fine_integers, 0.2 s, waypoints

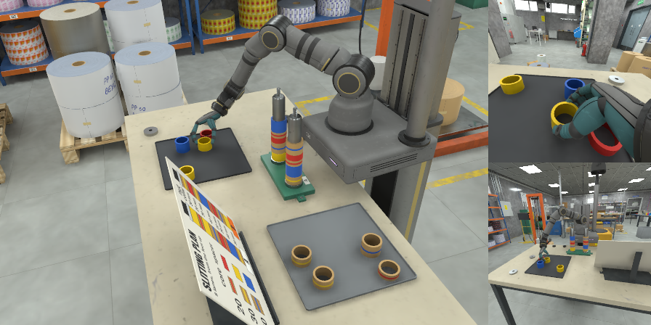R 465 -280 811, 26 59 -76, 91 -41 0, 42, tips 13 10 104, 18 65 105, 3 66 105. Base. Camera 740 984 1646, -25 -77 -59, -93 35 -5
46451,-27989,81133,-22151,-14395,-8131,4243,1272,1034,10447,1759,6494,10507,284,6580,10515,0,0,0

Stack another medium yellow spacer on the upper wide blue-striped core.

46130,-27432,83995,-21913,-14652,-8049,2777,1376,3240,10059,1703,5113,10242,324,5694,10345,21,11,0
